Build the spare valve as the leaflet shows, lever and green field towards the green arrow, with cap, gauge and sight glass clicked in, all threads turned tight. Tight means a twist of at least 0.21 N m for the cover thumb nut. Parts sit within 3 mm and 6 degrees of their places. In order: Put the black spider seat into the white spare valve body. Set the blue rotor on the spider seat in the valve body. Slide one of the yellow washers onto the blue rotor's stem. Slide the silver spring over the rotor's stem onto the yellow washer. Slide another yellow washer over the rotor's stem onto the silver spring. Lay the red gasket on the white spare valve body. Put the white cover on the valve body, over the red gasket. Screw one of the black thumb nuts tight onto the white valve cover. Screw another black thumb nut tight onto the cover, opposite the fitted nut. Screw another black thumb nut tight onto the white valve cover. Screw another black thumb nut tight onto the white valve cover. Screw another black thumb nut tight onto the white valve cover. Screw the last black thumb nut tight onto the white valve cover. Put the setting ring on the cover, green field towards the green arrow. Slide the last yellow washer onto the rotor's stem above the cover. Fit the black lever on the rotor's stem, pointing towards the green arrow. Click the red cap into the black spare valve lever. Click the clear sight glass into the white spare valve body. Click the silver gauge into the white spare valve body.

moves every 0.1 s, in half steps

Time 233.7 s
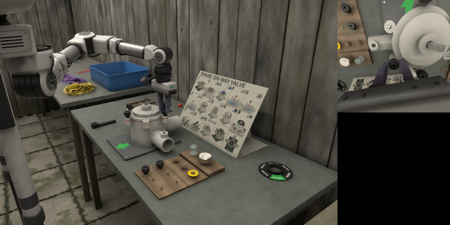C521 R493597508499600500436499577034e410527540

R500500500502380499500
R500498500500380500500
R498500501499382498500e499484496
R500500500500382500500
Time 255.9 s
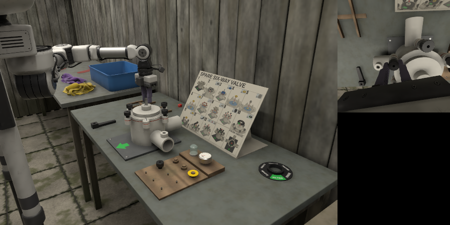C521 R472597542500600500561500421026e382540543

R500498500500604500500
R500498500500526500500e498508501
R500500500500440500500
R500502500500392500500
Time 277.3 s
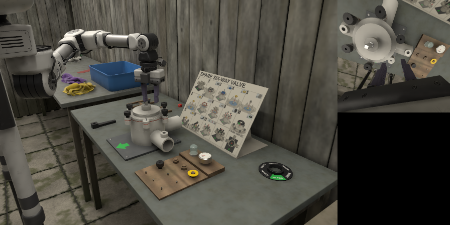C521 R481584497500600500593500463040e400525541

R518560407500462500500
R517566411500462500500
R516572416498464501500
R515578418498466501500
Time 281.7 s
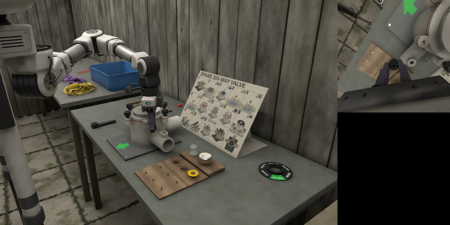C521 R482599475500600500498500600025e418524537

R481442549500388500500
R481450548501390502500e442480507
R481460549501390502500e446494508
R481480549500388500500e449488503
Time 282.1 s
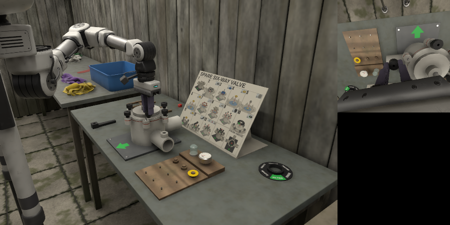C521 R478588485500600500428500569025e406519538

R481496549500390500500e452506508
R484512543500400500500e463520509
R488522535500416500500e471514507
R492522523502448501500
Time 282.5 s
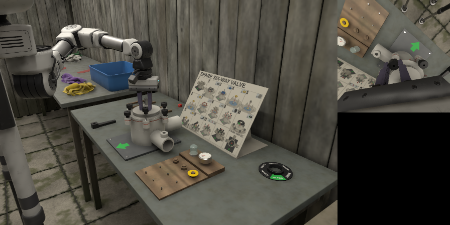C521 R475590494500600500400500506025e398520540

R497516509
R498508501500496500500
hold
R500500500
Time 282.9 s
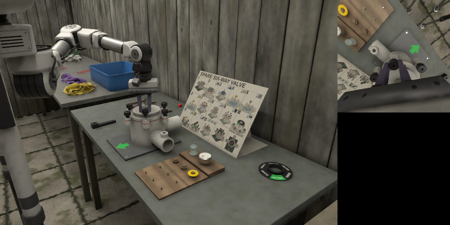C521 R474592495500600500400500496025e397520540

hold
hold
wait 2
R500506500500486500500
R501512502500470500500
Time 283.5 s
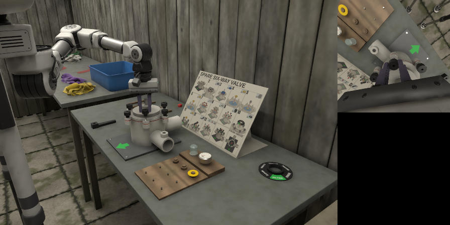C521 R474592495500600500400500496025e397520540

R501514502500462500500
R502512499500462500500
R502510499500462500500
R500510500500462500500
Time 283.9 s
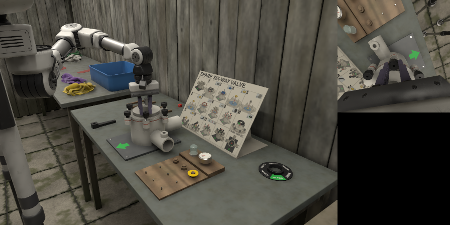C521 R475595496500600500406500467025e398518539

R500510500500462500500
R500510500500462500500
R500508500500462500500e500500500
R502506499499464498500
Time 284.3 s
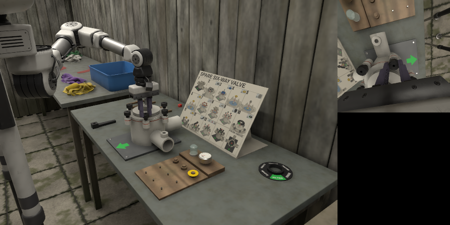C521 R474596496500600500416500446025e398517539

R502506499500474500500
hold
hold
hold
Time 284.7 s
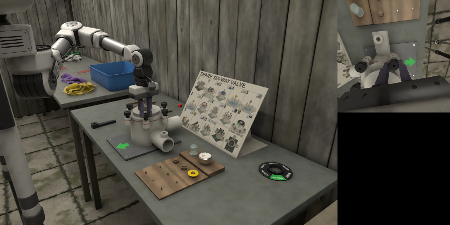C521 R474596495500600501423500436026e398517539

R500504500499542498500
R500504500500588500500
R500502500500616500500
R500502500500620500500
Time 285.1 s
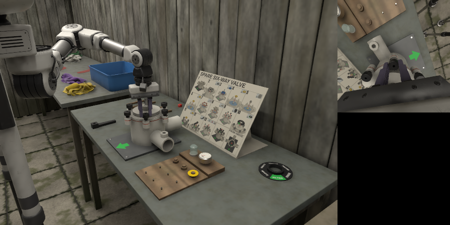C521 R474596495500600501402500479026e398520540

R498502501498622501500
R498502501498622501500
R500502500500622500500
R500502500500620500500e498532509
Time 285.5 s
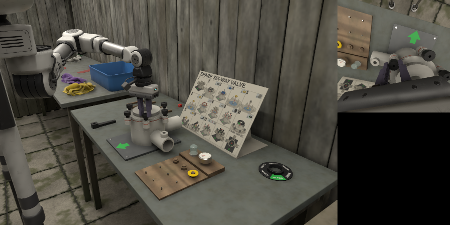C521 R474596495500600500419500558026e397525541

R501502502500620500500
R501502502500622500500
R501502502500622500500
R501502502500620500500
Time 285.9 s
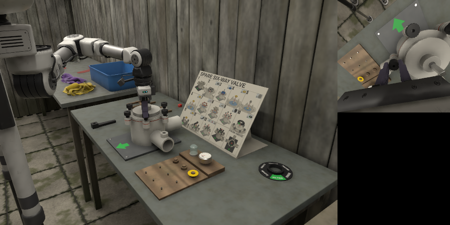C521 R474596496500600500479500598026e397530542

R501502502500620500500
R501502502500622500500
R502502501500622500500
R502502499500620500500
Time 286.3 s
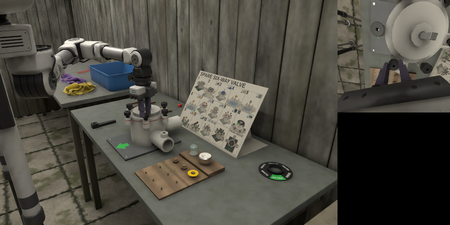C521 R474596496500600500558500581026e397534543

R502502499500620500500e501524504
R502502499500620500500
R502500499500620500500
R502500499500622500500
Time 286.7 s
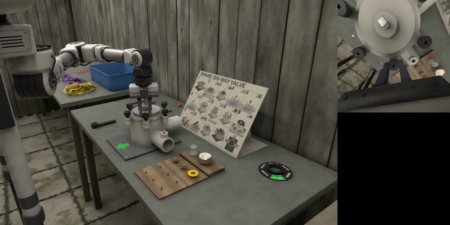C521 R474597496500600500600500501026e398538543

R502500499500622500500
R502500499500620500500
R502500499500618500500
R499500498500618500500
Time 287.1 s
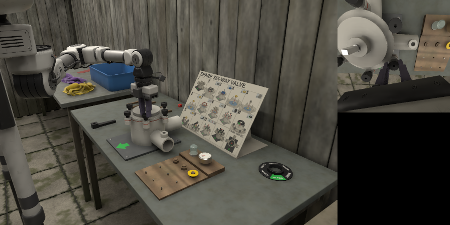C521 R475597496500600500574500433026e398540544

R499500498500618500500
R499500498500620500510
R499500498498620501508e501522502
R499500498498604501500
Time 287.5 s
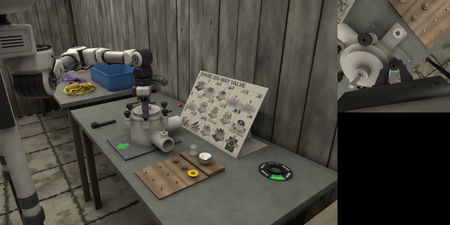C521 R475597496500600500490500400026e399543544

R498500501500526500500
R498500501500440500500
R498500501500392500500
R500500500500382500500
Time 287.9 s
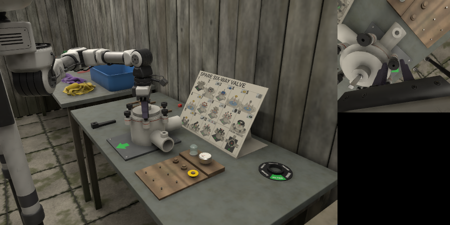C521 R474597496500600500499500400034e398543544

R500500500500382500500
R500500500500380500500
R500500500500380500500
R500500500500380500500
